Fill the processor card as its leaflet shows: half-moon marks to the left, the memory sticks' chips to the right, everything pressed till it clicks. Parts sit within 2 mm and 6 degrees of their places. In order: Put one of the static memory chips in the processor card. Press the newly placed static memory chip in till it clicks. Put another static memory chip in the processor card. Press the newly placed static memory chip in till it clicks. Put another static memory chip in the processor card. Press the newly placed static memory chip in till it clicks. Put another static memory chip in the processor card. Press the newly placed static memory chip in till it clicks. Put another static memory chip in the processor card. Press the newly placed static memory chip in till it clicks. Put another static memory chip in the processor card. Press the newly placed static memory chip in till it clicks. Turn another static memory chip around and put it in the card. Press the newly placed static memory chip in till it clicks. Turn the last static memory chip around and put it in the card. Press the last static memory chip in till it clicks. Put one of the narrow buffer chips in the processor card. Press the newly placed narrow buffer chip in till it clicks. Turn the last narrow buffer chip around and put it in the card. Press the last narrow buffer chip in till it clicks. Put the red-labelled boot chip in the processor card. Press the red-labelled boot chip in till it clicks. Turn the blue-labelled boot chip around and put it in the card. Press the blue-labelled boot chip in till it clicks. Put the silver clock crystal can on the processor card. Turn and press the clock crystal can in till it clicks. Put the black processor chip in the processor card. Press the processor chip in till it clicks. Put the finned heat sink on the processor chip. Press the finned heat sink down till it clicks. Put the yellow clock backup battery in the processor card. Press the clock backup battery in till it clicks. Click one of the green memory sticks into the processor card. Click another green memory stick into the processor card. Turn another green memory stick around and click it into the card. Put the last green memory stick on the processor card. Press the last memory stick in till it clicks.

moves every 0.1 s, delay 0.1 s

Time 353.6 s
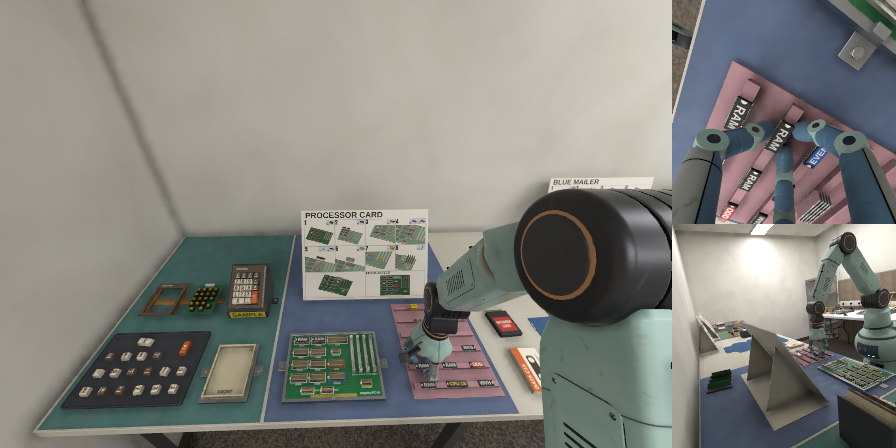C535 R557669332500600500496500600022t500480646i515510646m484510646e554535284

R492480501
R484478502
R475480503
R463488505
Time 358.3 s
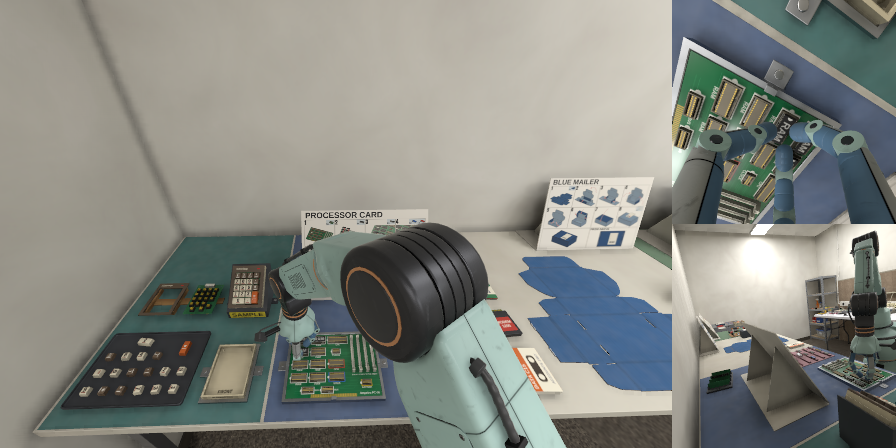C534 R476665341500600500497500600013t500485645i512507645m487508645e518548288

Rt500502502i499499502m501499502
Rt500504501i497498501m503498501
Rt500505500i496498500m504498500
Rt500506500i495497500m505497500
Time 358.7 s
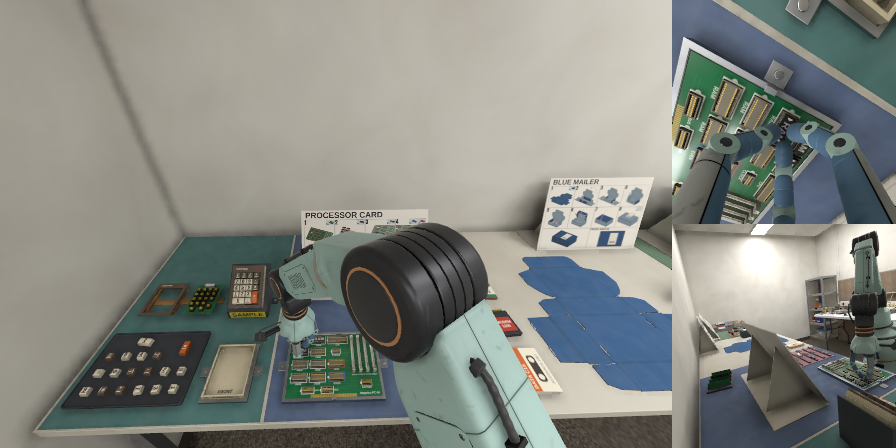C534 R476665341500600500497500600007t500489647i510505647m489506647e518548288

R500501500t500506500i495497500m505497500
R500503500m505497500
R500505500t500505497i495497497m505497497
R501507500t500506497i494496497m506497497
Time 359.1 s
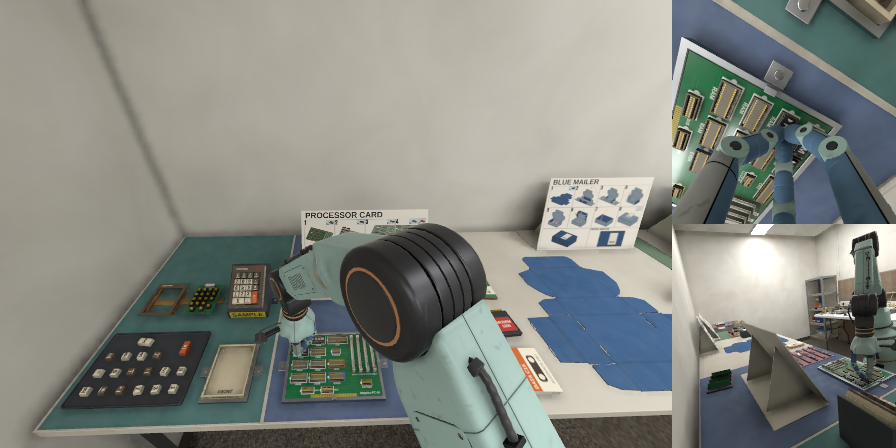C534 R476665341500600500497500600000t500493648i507504648m493504648e517548288

R501509500t500509495i489494494m510494494
R501510499t500514493i483490490m516491490
R501512499
R501513500
R501514500i484490490
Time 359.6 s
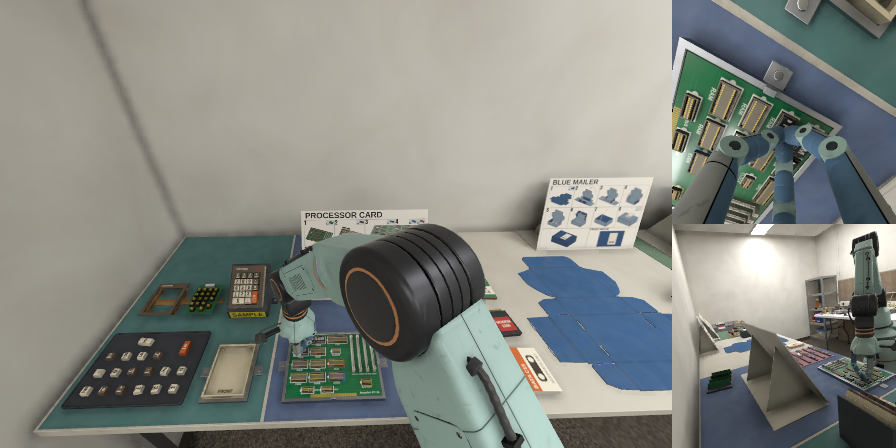C534 R476666341499600500497500600000t500494647i506504647m494504647e517548288

hold
hold
R501504500
R501495500
R503486499t500505496i492495494m508495494
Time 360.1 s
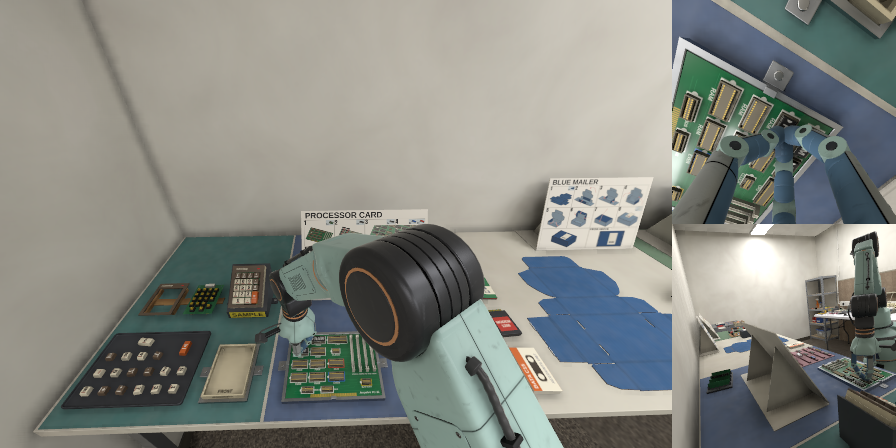C534 R476666341499600500497500600000t500494647i506504647m494504647e517548288

R507479498t500492499i505502498m495503498
R514483496t500483499i514508499m486508499
R521491495t500484500i515509500m486508500
R532497493
